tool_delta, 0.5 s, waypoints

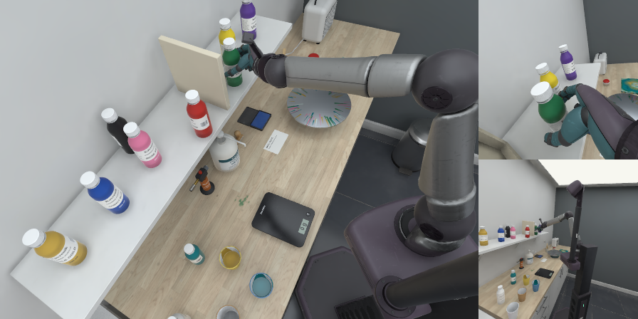R -79 592 712, -78 57 27, 33 0 94, 73, tips 15 3 124, 24 91 126, 6 91 126, -10 40 66, -22 39 59. Camera 2036, -8 85 52, 100 10 0

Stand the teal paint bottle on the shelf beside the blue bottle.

R488496422500500500501t500500500i500500500m500500500r500500500l501500499
